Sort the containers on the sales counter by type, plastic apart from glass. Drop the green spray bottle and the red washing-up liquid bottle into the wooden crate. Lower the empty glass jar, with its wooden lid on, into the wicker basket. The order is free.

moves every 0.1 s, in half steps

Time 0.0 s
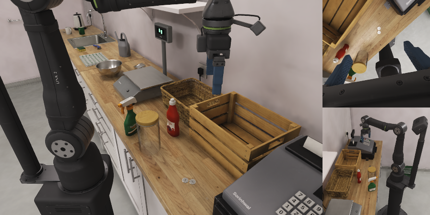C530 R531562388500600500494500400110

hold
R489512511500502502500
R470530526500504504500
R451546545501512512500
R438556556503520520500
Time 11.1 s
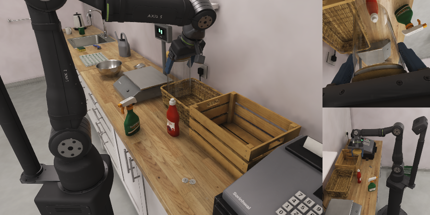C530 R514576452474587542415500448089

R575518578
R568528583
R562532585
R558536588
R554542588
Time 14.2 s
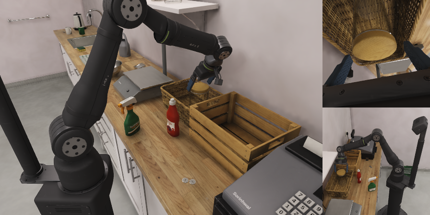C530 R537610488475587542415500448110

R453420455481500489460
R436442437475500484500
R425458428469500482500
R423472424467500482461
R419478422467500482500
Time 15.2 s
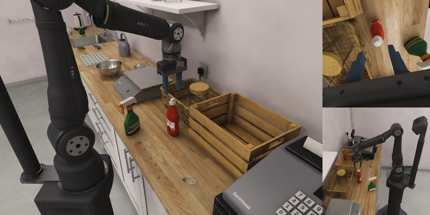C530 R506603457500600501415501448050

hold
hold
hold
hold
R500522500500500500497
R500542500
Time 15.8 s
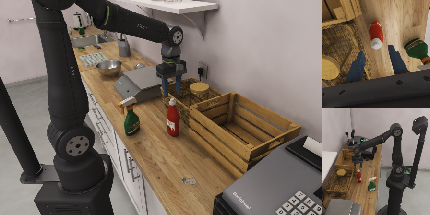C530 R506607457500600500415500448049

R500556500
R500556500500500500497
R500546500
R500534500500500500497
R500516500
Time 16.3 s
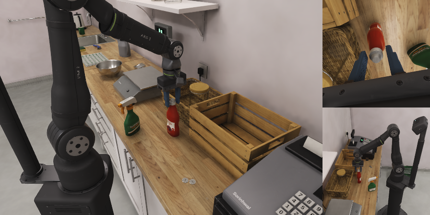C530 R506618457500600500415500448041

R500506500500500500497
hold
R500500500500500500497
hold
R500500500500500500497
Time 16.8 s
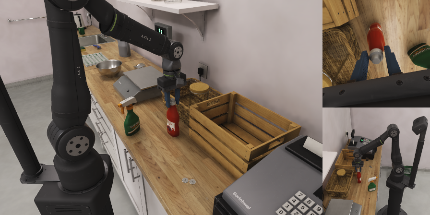C530 R506618457500600500415500448032

hold
R500500500500500500497
hold
R500500500500500500497
hold
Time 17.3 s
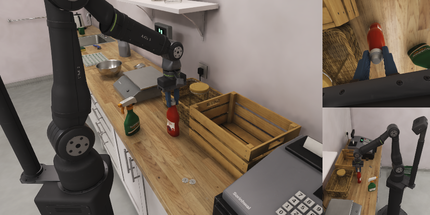C530 R506618457500600500415500448027

R500500500500500500497
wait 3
R500470500
R500438500
R502406502
R502392502
R502384500500498498500
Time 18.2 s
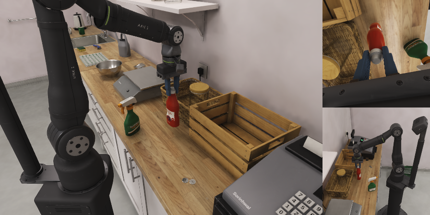C530 R506602457500600500415499448027

R506384498500494498500
R514388495502488500500
R527394490502482500500
R543400483500478500500
R562412478500476498500
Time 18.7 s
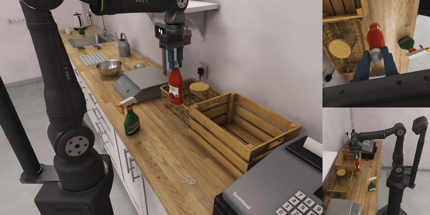C530 R511574455500600500422500438027

R582432472500476498500
R591452466500476498500
R601476465500476500500
R603490463500476500500
R607504464500478500500
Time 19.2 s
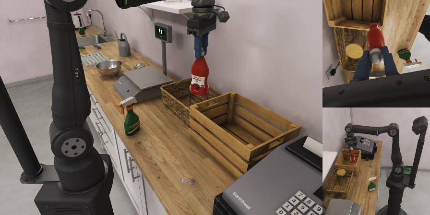C530 R532564448500600501435500424027

R603508463500478498500
R603518463500478498500
R595524465498480500500
R576534473498486500500
R549536483500492500500
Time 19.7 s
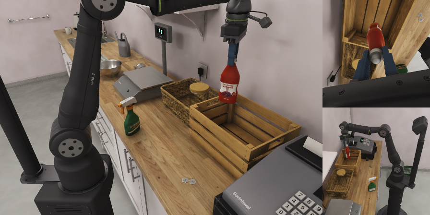C530 R559569438500600500451500413027

R523524494
hold
R498498500
hold
R498502500
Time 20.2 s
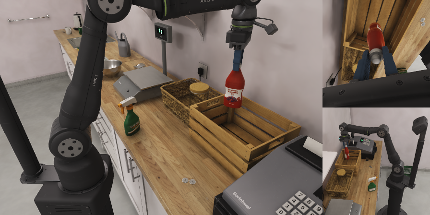C530 R562573437500600500452500412027

R500528500
R500560500
R500590500
R500604500
R500614500
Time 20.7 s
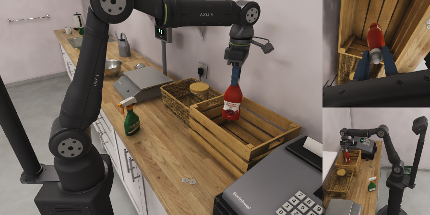C530 R562590437500600500452500412027

R498610500
R498596500
R500580500
R500560500
R500542500500500500523
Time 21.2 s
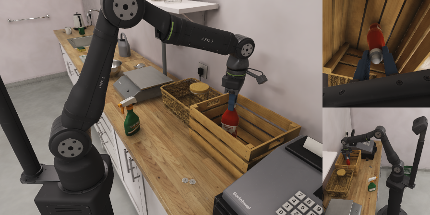C530 R562614437500600500452500412027

R500518500
R500506500
hold
hold
hold
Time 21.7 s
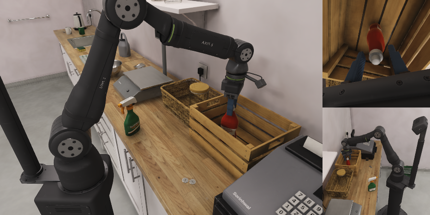C530 R562616437500600500452500412050

hold
hold
hold
hold
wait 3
R500468500
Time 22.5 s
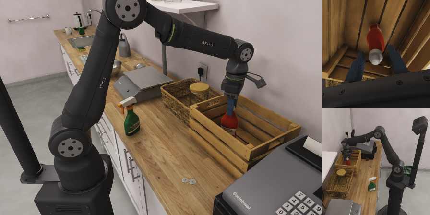C530 R562616437500600500452500412050

R496436502500500500492
R471416508500494500500
R445424516500486500500
R424442525500474500500
R422466528500466500500
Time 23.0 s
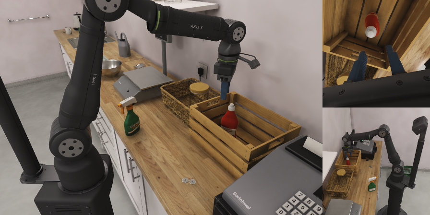C530 R555600439501600500458501409043

R422480528500462502500
R422486528500462502500
R426492531500460502500
R426492531500460500500
R425494533500460500500
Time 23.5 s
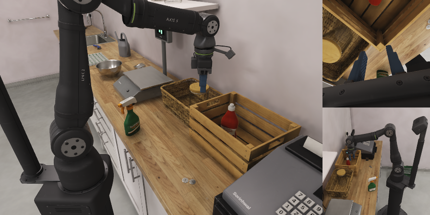C530 R535596447500600500492500400042

R423494533500462500500
R421498534500460500500
R421498532500460500500
R417500534500460502500
R413500534500460502500
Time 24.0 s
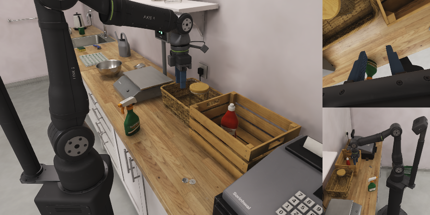C530 R512595456501600500530500405042

R414502532500462502500
R408502529500460500500
R404504525500460500500
R402506523500462502500
R398510519502462502500
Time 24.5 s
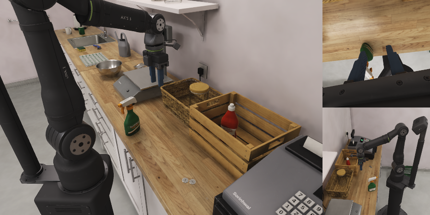C530 R489596463501600500561499421042

R395514515502460502500
R393520504500466500500
R396528499500472500500
R418536490500484502500
R445540486500492502500
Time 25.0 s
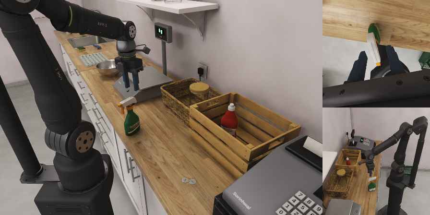C530 R463602464501600500580499441042

R475528490
hold
hold
hold
R500518502500500500497
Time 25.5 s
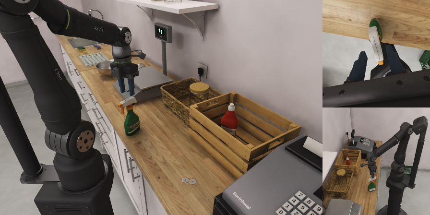C530 R459605463500600500581500441042

R500538502
R500552500
R500550498
R500542500
R500530500500500500497
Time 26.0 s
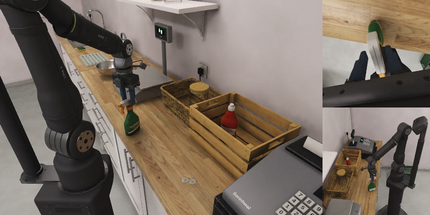C530 R459617463500600500581500441036

R500516500
R498506500502500500497
hold
R500500500500500500497
hold
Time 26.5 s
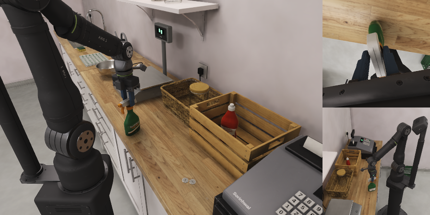C530 R459618463500600500581500441030

R500500500500500500497
hold
R500500500500500500497
hold
R500500500500500500497
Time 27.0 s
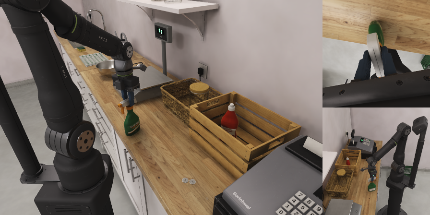C530 R459618463500600500581500441021

hold
R500500500500500500497
hold
hold
hold
R500468502
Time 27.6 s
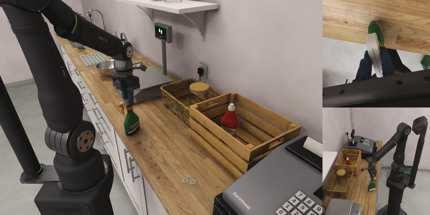C530 R459618463500600500581500441020

R504434504
R521406518
R538398529
R558398526
R571406513
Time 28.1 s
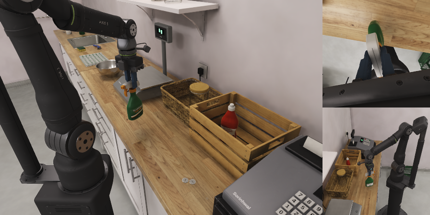C530 R466597467500600500581500441020

R582418498
R589428486
R596438475
R599446467
R599452459
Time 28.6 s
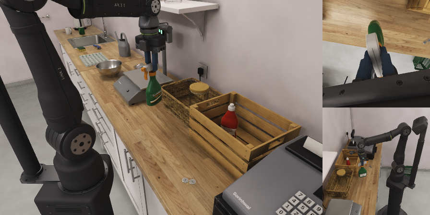C530 R489579463500600500581500441020

R601458455
R600462449
R598466447
R598468441
R599472439
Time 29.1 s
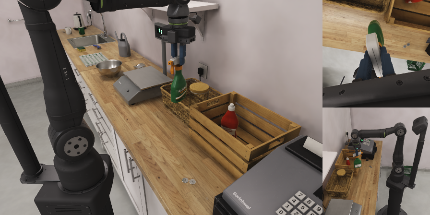C530 R515570450500600500581500441020

R597472437
R595474439
R595474437
R597474435
R597478437
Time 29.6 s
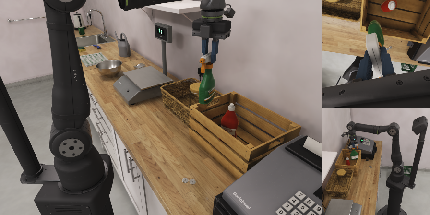C530 R537564435500600501581500441020

R599482437
R601490439
R600498443
R598518449
R589536454
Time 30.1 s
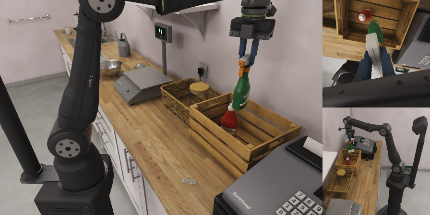C530 R565563418500600501581500441020

R564550469
R533552484
R512534495
R502512500
hold
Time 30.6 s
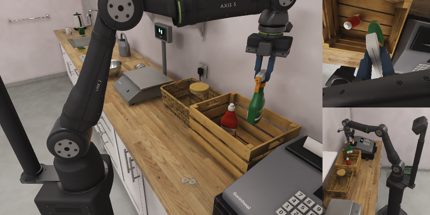C530 R575573414500600500581500441020

hold
hold
hold
R500526500
R500560500
R500590500
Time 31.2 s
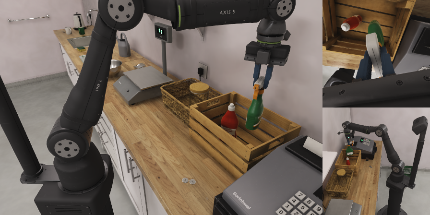C530 R575582414501600500581500441020

R498602500
R498608500
R498608500
R500598500
R500580500
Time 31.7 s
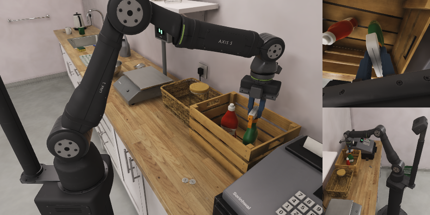C530 R574607414501600500581500441020

R500558500
R500538500500500502522
R500516500
R500506500
R498500500
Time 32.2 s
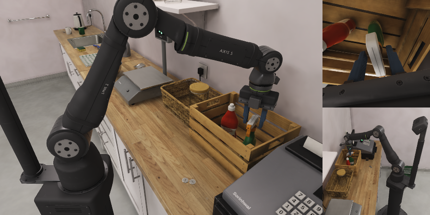C530 R575616414500600500581500441042

hold
hold
hold
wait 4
R500470500500500500540
R498438498500500500540
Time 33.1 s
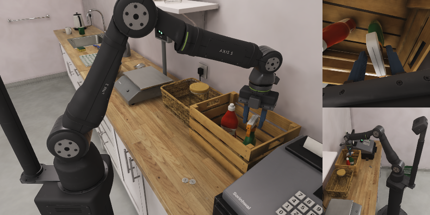C530 R574615414500600500581501441042

R485414491500500498540
R471412484500500500540
R459430479500500500540
R459460479500500500528
R469480484
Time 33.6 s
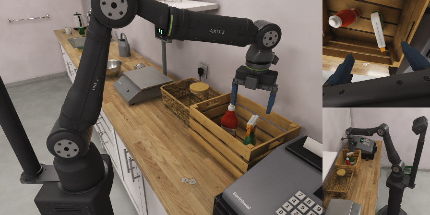C530 R567596410501600501581500441110

R488494493
hold
hold
hold
hold
